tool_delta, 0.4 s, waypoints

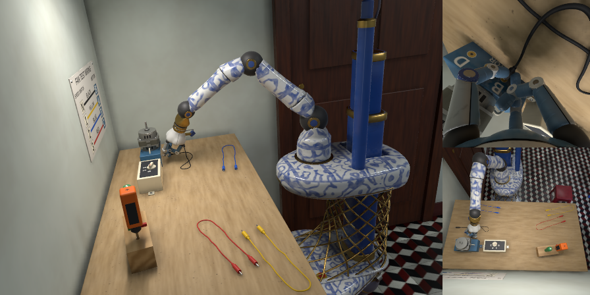R -301 635 1465, -45 87 19, 14 28 -95, 13, tips 0 -22 137, -18 -10 95, 0 -1 141. Base. Camera 664, -4 39 92, 100 10 0

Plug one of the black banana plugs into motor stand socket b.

R488501506500490500498t500506501i500500501m500502499 B500500500
